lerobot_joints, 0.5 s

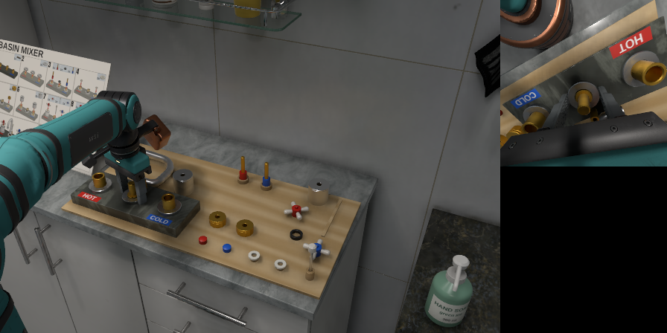R joints -4 -9 115 0 74 33, 551 35 50, 0 0 -100, 48 88 0, 54. Base. Camera -285 -425 779, 80 17 -58, 20 -98 -1
{"j1.pos": -4.1, "j2.pos": -9.2, "j3.pos": 115.3, "j4.pos": 0.1, "j5.pos": 73.6, "j6.pos": 32.6, "grip.pos": 49, "forward.pos": 0.0, "left.pos": 0.0, "turn_left.pos": 0.0}

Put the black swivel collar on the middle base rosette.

{"j1.pos": -4.1, "j2.pos": -9.5, "j3.pos": 114.1, "j4.pos": 0.0, "j5.pos": 75.1, "j6.pos": 32.6, "grip.pos": 61, "forward.pos": -0.1, "left.pos": -0.2, "turn_left.pos": 0.0}
